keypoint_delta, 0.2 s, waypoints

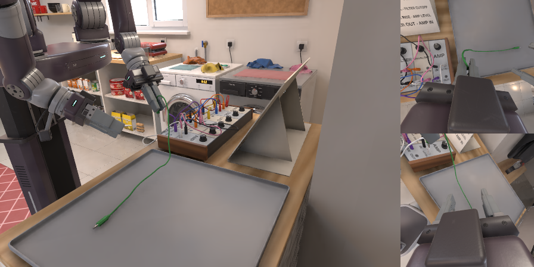R -222 260 604, 80 59 9, 44 -49 -75, 63. L -132 246 738, 42 76 -49, -75 0 -66, 9. Base. Camera 1286, -1 42 91, 100 3 0

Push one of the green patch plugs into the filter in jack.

R515476502455544457486525483 L502505531519500515503500506 B500500500
